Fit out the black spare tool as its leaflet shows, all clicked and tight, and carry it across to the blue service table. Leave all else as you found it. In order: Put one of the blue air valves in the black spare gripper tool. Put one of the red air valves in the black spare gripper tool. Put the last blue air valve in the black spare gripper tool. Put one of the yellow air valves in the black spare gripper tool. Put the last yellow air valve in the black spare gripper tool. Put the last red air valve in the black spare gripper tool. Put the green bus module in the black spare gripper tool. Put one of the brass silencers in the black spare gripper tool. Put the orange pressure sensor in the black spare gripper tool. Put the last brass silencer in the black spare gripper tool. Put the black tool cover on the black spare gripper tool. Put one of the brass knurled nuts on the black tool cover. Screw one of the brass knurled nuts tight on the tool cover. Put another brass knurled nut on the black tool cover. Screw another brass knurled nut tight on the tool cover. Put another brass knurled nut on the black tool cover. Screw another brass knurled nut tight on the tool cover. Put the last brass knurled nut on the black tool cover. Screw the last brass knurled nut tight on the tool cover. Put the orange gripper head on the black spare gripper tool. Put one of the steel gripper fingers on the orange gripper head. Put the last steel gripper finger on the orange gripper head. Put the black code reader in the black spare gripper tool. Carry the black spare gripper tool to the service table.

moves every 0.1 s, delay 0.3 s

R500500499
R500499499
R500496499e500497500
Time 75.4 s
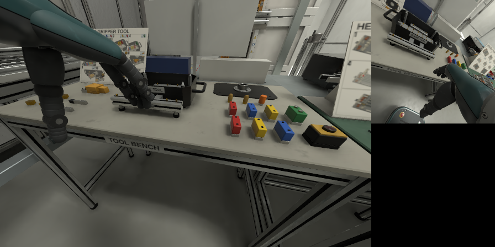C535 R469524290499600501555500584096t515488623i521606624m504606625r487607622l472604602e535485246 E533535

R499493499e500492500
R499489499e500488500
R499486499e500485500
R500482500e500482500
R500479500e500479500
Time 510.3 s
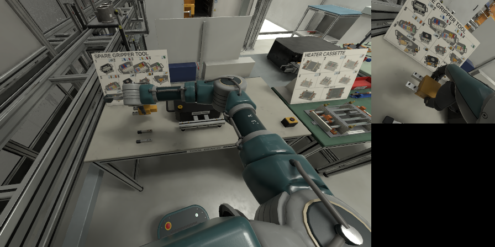C552 R449615365496599512489488599047t515515624i523577625m506577625r490542556l478542551e535564328 E483552

R552499481e552499490
R554498487499500500500e554496486
R554499491
R553499494
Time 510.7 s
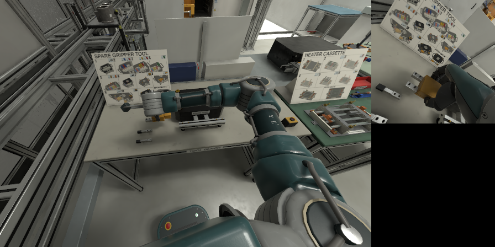C552 R469615354496599512489488599047t515515624i523577625m506577625r490542556l478542551e554564327 E483552

R549501495
R539503496
R526504497
R512504498
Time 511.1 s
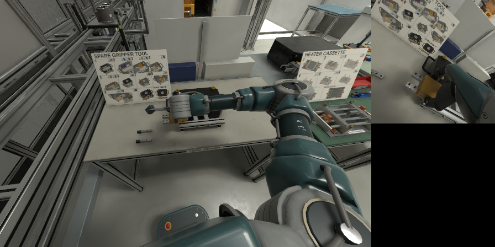C552 R491615351496599511489488599047t515515624i523577625m506577625r490542556l478542551e576562320 E483552

R503503498
hold
hold
R500499499
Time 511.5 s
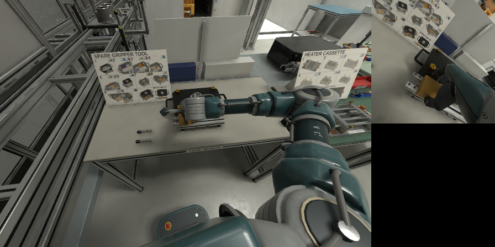C552 R500616351496599511489488599047t515515624i523577625m506577625r490542556l478542551e587563313 E483552

Re503497499
hold
hold
hold
hold
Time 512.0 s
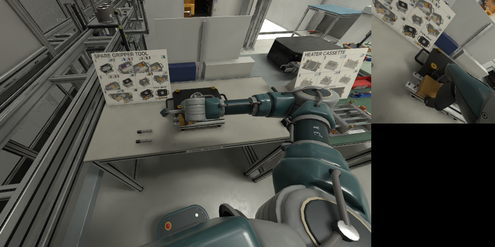C552 R500617351496599511489489599047t515515624i523577625m506577625r490542556l478542551e588563313 E483552

R499498498t500524495r500501500
hold
hold
R499498499
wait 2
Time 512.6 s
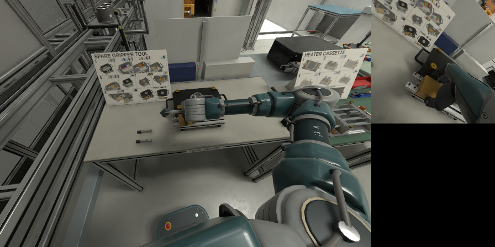C552 R500617351496599511489489599047t514515624i523577625m506577625r490543556l478542551e588562313 E483552

R499502498499500499500
R499505498499501499500
R499507498
R499506498
R499504498t503524495
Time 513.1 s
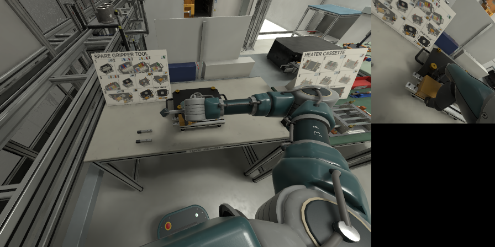C552 R500618350497599510489489599047t514515624i523576625m506577625r490543556l478542551e587563313 E483552

hold
hold
R499504498t504530493i499485498m500485496
R499506498t504532492i499484497
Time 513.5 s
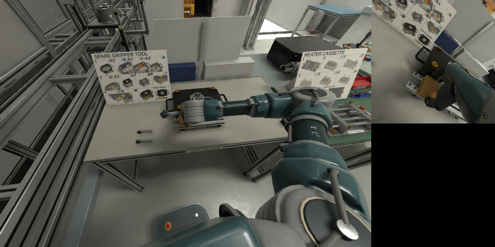C552 R500620351497599510490489599047t514515624i523576625m506577625r490543556l478542551e587564314 E483552

R499509498m500484495
R498511498t504532492
R498512498
R498514498
R499514498
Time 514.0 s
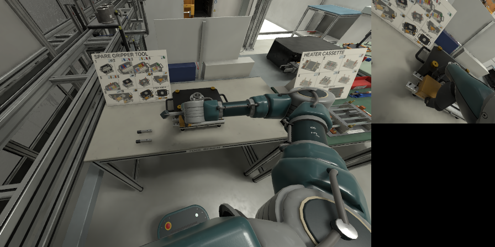C552 R500620351496599511490489599046t514515624i523576625m506576625r490543556l478542551e586564314 E483552

R499513498
R499509498
R499505498
R499504498
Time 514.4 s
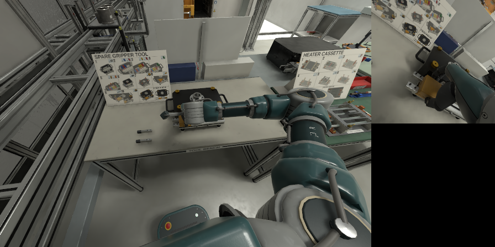C552 R500621352496599512490488599046t514515624i523576625m506576625r490543556l478542551e586565315 E483552

hold
R498504498
hold
R498505498t504535491i499483497m500483496
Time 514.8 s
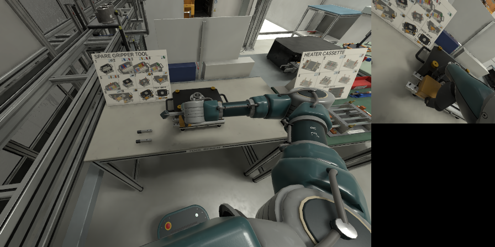C552 R500620351497599511490489599046t514515624i523576625m506576625r490543556l478542551e586565314 E483552

R498506498t504537490m500482495
R498509498t504538489i499482496
R498511498499502499500e499503501
R498514498499504499500e495503503
R498516498
R499517498
R500516499
R500514499
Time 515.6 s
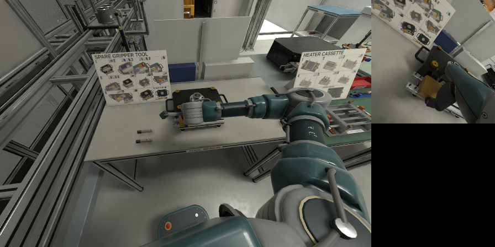C552 R500621352497599512493488599046t512515624i524576625m507576625r490543556l478542551e585565315 E483552

R500509499
R500504499
R500503499
R499503499
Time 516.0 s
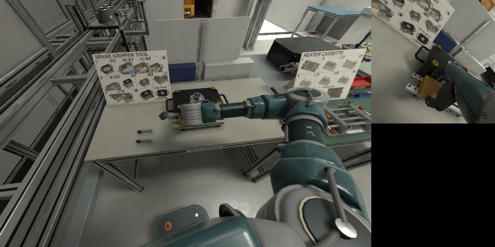C552 R500622352497599513494487599045t512515624i524576625m507576625r490543556l478542551e585565316 E483552

hold
hold
Rt503520497i499491499m499491498
R500502499t501500500i500499500m500501500
R500501499499500500500t500499500i500501500
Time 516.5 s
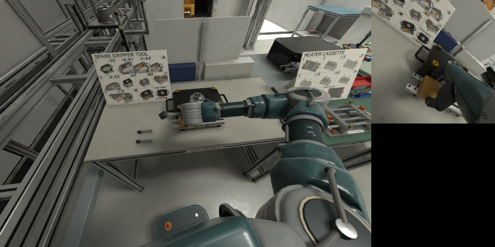C552 R500621351498599511494489599046t512515624i524576625m507576625r490543556l478542551e585565315 E483552

R500500498t500499500i500501500m500502500
R500499498t500499500i500502500m500503500
R500498498t500498500i500502500m500504500
R500496498t501495500i500506500m500507500r500498503l501498502
R500492498t502497500m500508499r500497504l500499503
R499484499t502499500i499503500r500498507l501498505
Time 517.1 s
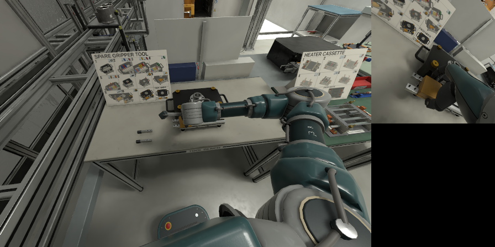C552 R500621350497599511494489599050t512513624i524578625m507578626r490543556l478542551e585565314 E483552

R496474499t502505500i499496500m500496500r500499508l501498507
R484467498499499500500t501510500i500490500m500488500e488483509
R470467497t501513500i500488500m500488500
R456477496498499500500t501511500i500489500m500488500
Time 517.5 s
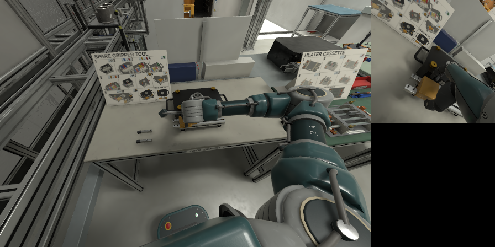C552 R500618350497599510494490599061t514509624i524584625m507586625r490540561l478540554e586563314 E483552

R448488495497499500500t500508500i500495500m500495500
R445496495497498500500t500502500i500497500m500495500
R445499495497498499500t500498500m500499500e448499517
R446501494498498500500t501506499i499495499m499495499r500500499l500501499e448499512
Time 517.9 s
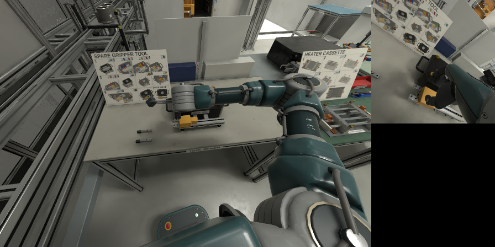C552 R490605349497600509493491599035t515522624i524571625m507573625r490540566l479539560e576557320 E483552

R446504495498498500500t500501500i500499500m500499500l500501500e450501509
R451515495498498500500t500506499i500497499m500497499
R458529495498498500500t500499500i500502500m500501500
R473538496
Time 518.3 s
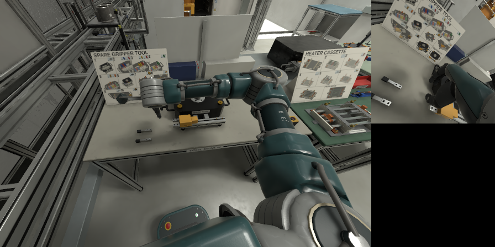C552 R468604347498600504490496599028t515524624i524567625m506568625r490540566l479539559e555557327 E483552

R486543497i500502501m500502501
R496538498e495518497
R499528498
R500515498
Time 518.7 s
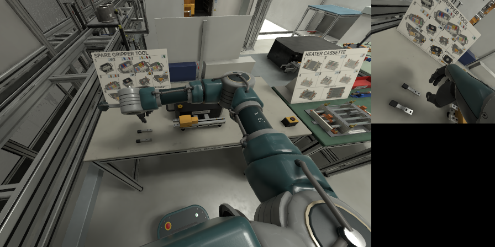C552 R451614346498600501488499599025t515527624i523567625m506567625r490540566l479540560e539562328 E483552

R500508498
R499502500
hold
R499500499
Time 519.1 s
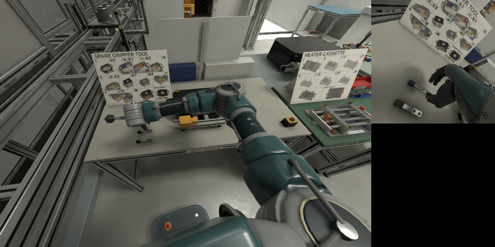C552 R450627346497600501488499599027t515526624i524568626m506568625r490540566l479540560e537569327 E483552

hold
hold
R500510499500501500500
R501521499t500502501i500496500m500497500
R501525499t500504501i500494500m500495500
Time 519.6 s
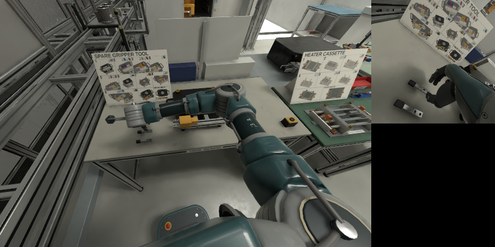C552 R450628346497600501488499599027t515526624i524568626m506568625r490540566l479540560e537570327 E483552

R500519499500500500500t500504500i500494500m500495500
R499512499t500506500i500494500m500495500
R499506498t500505500i500494500m500495500
Rt500505500i500494500m500495500
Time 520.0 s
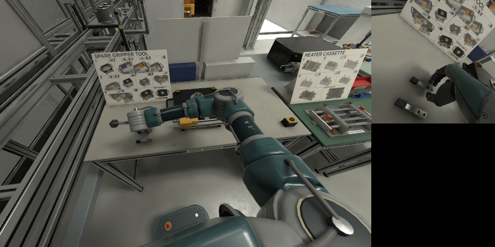C552 R451635346497600501489499599020t515529625i524563626m506565625r490540566l479540560e537574326 E483552

Rt500505500i500493500m500494500
R500500499t500501500i500499500m500494500
Rt500505498i499495498m500498499
Rt501513496i498493497m499496497r500500498l500500498
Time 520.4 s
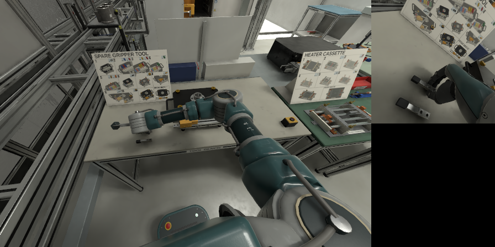C552 R450638346497600501489499599010t515533625i524558626m506559626r490540566l479540560e537575326 E483552

Rt502521493i498490496m499493496r500500497
Rt502523492i498489496m499492496r500500497l501500497
R499500499i498488496m500491496r500500497
Rr500500497l501501498
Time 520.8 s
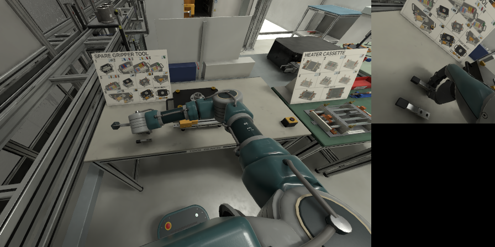C552 R451638346497600501489499599008t515534625i524556626m506557625r490540565l478540559e537576326 E483552

Rr500500497l501500498
R499499499r500501497l500500498
R499498499
R499495499r500501497l500500498
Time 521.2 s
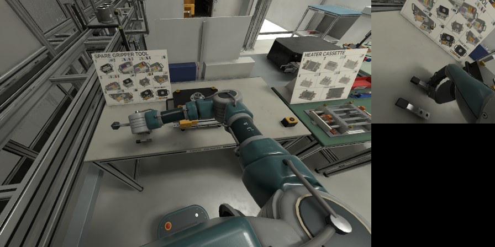C552 R450638346497600501489499599007t515534625i525555626m507557625r490540561l479540556e537576326 E483552

R500484499e501491502
R500472499e502483504
R503458499r500501499l500501499e505477505
R508451499e511474505
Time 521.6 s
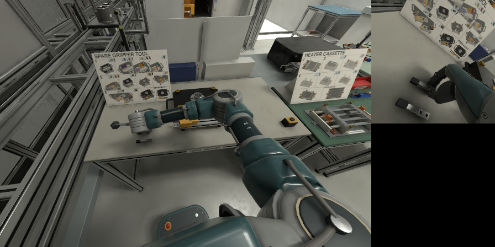C552 R450637346497600501489499599007t515534625i525555626m507557625r490541558l479540553e537575326 E483552

R524456499
R539469497t504522491r499501499l500501499
R551485496
R554495496499499500500e556494491
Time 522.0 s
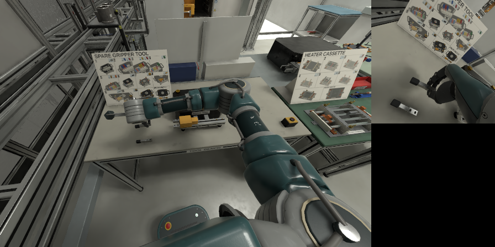C552 R453620346497600501489498599007t515534625i525555626m507557625r490542557l478541552e539567328 E483552

R554501496
R550501496
R539504496
R525507497500499500500
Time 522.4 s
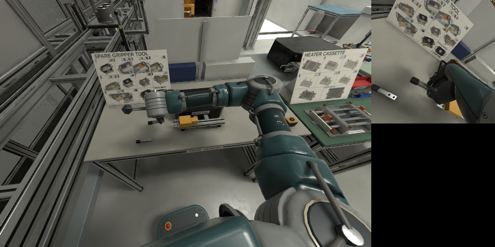C552 R473614345497600501488499599006t516535624i525556626m507557625r489542556l478542551e558562326 E483552

R511508498
R503505499
hold
hold
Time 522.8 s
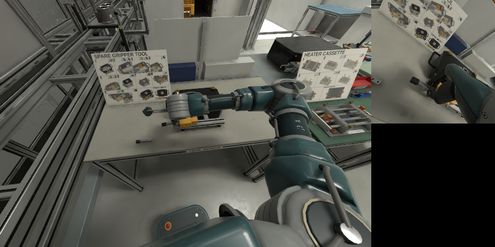C552 R488616344497600501487499599006t516535624i525556626m507557625r489542556l478542551e575563320 E483552

hold
R500501499500504500500t503521492r500501500
R500504499500507501500i496487494
R500505498
R500505498500502501500
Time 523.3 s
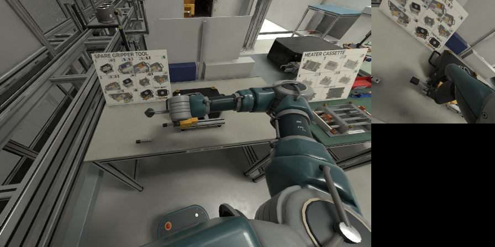C552 R488617344497600501487499599006t516535624i525556626m507557625r489542556l478542551e576563320 E483552

R500505498
R499506499
hold
hold
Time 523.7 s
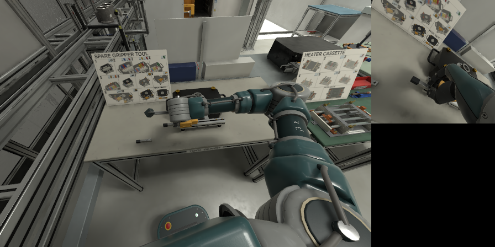C552 R488619344495600501493499600006t516535624i524556626m507557625r490543556l478542551e575565320 E483552

R500501498i498488496
hold
Rt504526490i497486494m499489494
R499502498t506538481i495479490m498483490
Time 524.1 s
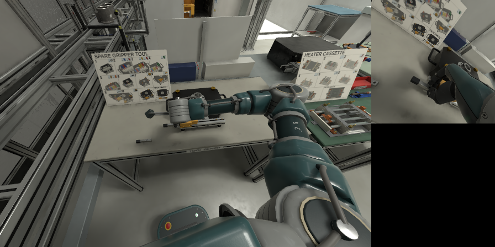C552 R488620344495600501494499600006t516535624i524556626m507557625r490543556l478542551e575565320 E483552

R499503498t507541477i494477489m498481489e501499500
R500504498t507542477e500498500
R500505498
R500508498
R500511498
R500513498
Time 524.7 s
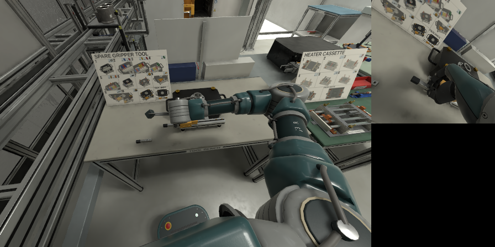C552 R488621344495600501494499600005t516535624i525555626m506556625r490543556l478542551e575565320 E483552

R500514498
Rt505542477i494478489
hold
R501510498
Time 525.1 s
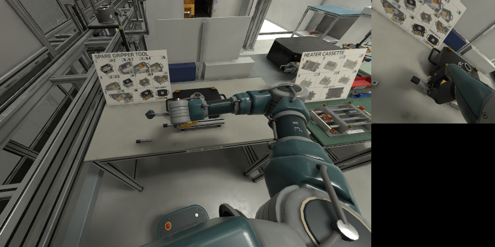C552 R488621345494600502494498600005t516535624i525555626m505556624r490543556l478542551e575565321 E483552

R501506498
hold
R501506498
hold
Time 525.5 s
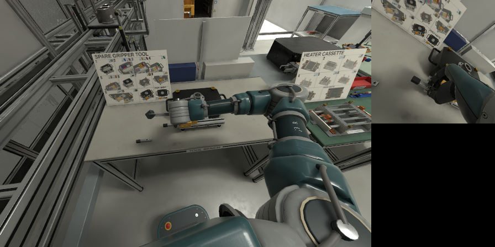C552 R488621345495600502493498600005t515535624i523555626m505555624r490543556l478542551e575565321 E483552

hold
R501505498t503523491i498488495m500491495
R501503498t500501500i500499500m500499500
R501502498t500499500i500501500m500501500
R500500497t500499500i499502500m500501500
R500499497t500499500i499502500m500502500
R500497498t500498500i499502500m500502500
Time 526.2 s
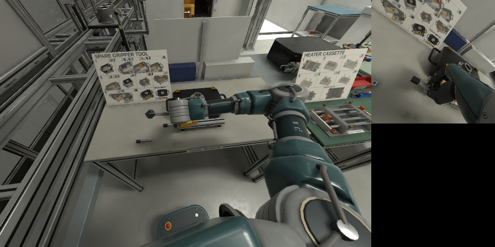C552 R488621345495600501494499600008t515533625i524556626m505556624r490543556l478542551e575565320 E483552

R500495498t500495499i500509499m500508500r500499504l501498502
R499491498t500496500m501510501l500499503
R499483499t500498500i501505500m501510501r500498507l501498506
R496474499t500498500i501502500m501507500r500500504
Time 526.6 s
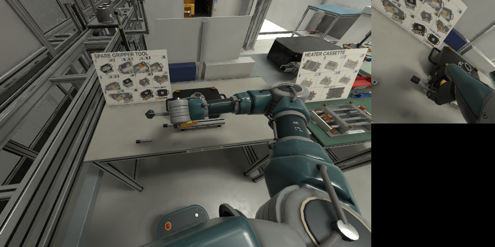C552 R488621344495600500493499600013t515531625i523559626m505559624r490543556l478542551e575565320 E483552

R485468495t500498500i500502500m501502500r500501503l500500503e488484507
R471468489500499499500m500498500r500500502l500500502e472484513
R458478485e457490516
R452490483500498499500e450497515
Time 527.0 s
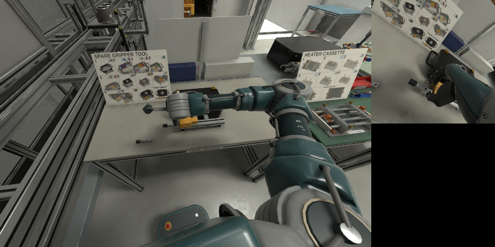C552 R487613344495600501494499600026t515527624i524566626m506571625r490541563l479539557e575563320 E483552

R449498482500498499500r500499501l501500501e448499513
R451504481501498499500
R455515483501498499500r500499501
R462528485
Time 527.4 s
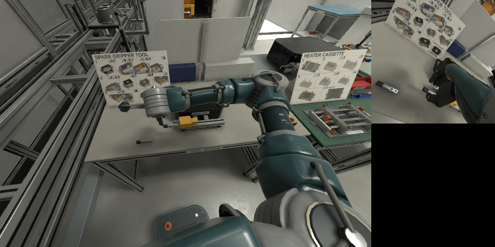C552 R471606338496600500491499600027t515526625i523568625m506568625r490541565l478539559e560559326 E483552

R476540490500499500500
R488543494e489522497
R497537497e497517497
R499526498
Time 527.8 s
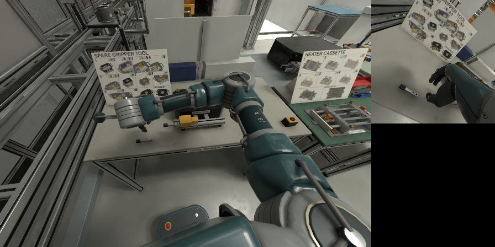C552 R454613332498600501489499599027t515526625i523568625m506568625r490540566l479539559e540561328 E483552

R499515498
R499507499
hold
R500501499
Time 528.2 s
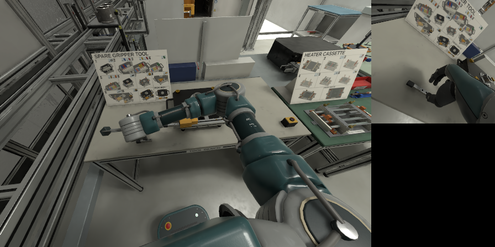C552 R452627331497600501489499599027t515526625i523568625m506568625r490540566l479539559e536569327 E483552

hold
hold
R500510498
R500521498t500503500i500497500m500498500
R500524498t500506500i500495500m500495500
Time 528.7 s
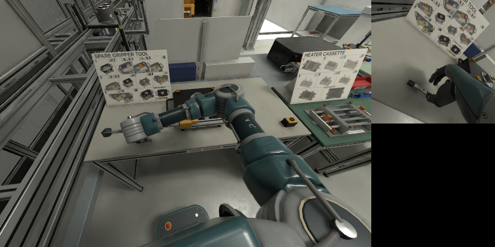C552 R452628332497600501489499599027t515526625i523568625m506568625r490540566l479539559e537570327 E483552

R499519498i500495500
R499511498t500505500i500494500m500495500
R500506498t500505500i500495500m500495500
R500501500t500505500i500494500m500495500
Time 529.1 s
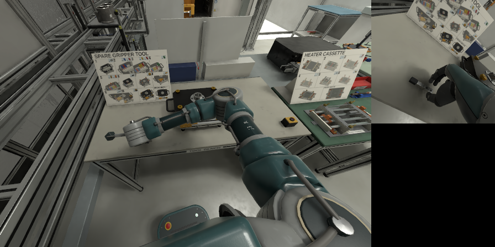C552 R453635331498600501489499599022t515529625i523565626m506566625r490540566l479539559e536574326 E483552

R500501500t500505500i500494500m500495500
Rt500500499i500499500m500495500
Rt501508497i499496498m500498498
Rt502516494i498493497m500495497r500500497l500500498
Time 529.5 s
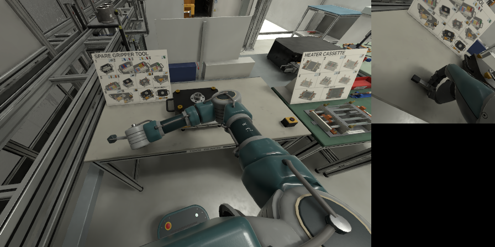C552 R453638331497600501489499599010t515534625i524559626m506560625r490540566l479539559e536576326 E483552

Rt502523492i498490496m500493496
Rt502521492r500500497l501500497
Rt502520493m499492496r500500497
Rl501501498
